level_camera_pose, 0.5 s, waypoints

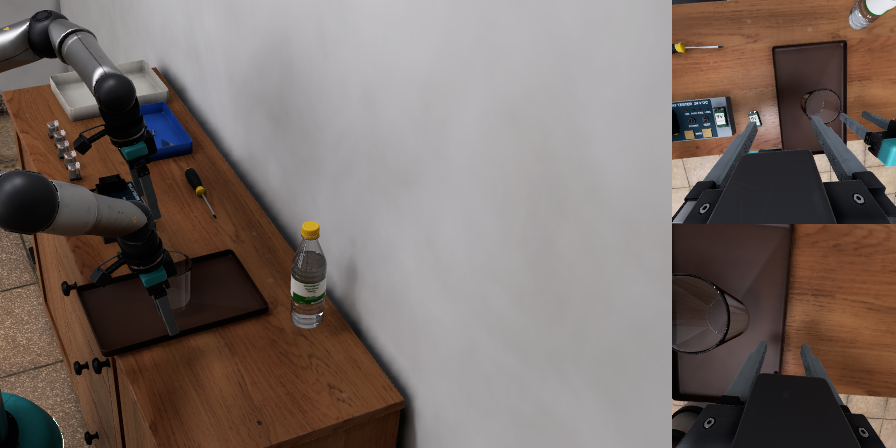R -247 1103 1266, 18 98 10, 44 1 -90, 50. L -303 977 1448, 17 98 3, 44 -5 -89, 80. Camera 1160, 3 57 82, 100 -5 0
R438776566518598510544501410050 L424744612517598503544495411080

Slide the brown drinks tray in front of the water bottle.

R438785566
